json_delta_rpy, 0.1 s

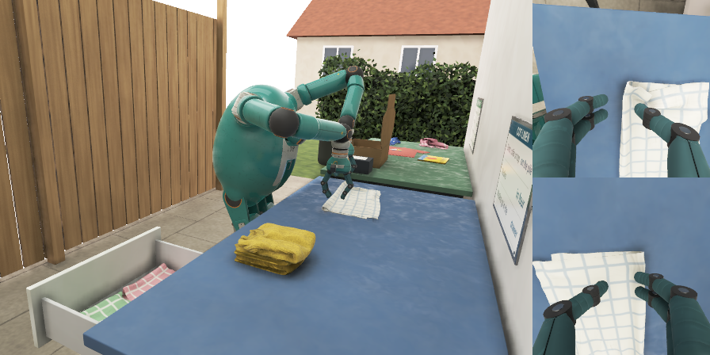R 396 -185 882, 0 0 -100, -100 -2 0, 36, tips 0 -27 146, 12 26 146, -12 26 147. L 343 140 886, 2 1 -100, 100 -2 2, 36, tips 0 27 145, 12 -26 146, -12 -26 147. Base. Camera 695 -1500 1290, -40 88 -26, 91 42 4

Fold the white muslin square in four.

{"right": {"position": {"x": 11.5, "y": 2.5, "z": -5.1}, "rotation": {"roll": 0.0, "pitch": -0.1, "yaw": 0.4}, "grip": 0.29}, "left": {"grip": 0.29}}
